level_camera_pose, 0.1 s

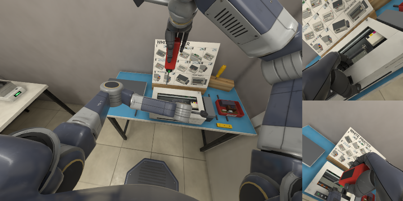R 71 206 374, 2 100 -3, 15 2 99, 36, tips 15 20 125, 21 71 125, 4 71 125, -13 71 122, -28 67 109. L 158 546 317, 1 100 3, -17 3 -98, 45, tips 15 -17 124, 21 -78 125, 4 -75 125, -12 -79 122, -28 -74 109. Base. Camera 1431, 0 80 60, 100 0 0
R518551343502600497515502599036t500500500i500500500m500500500r500500500l500500500 L539637329501600503483503402045t500500500i500500500m500500500r500500500l500500500 B500500500

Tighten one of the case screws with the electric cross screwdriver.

R518551343502600497515502599021t500528492i499484496m500490496r501497500 L539637329501600504482504402047t500502500i500498500m500498500r500498500l500498500
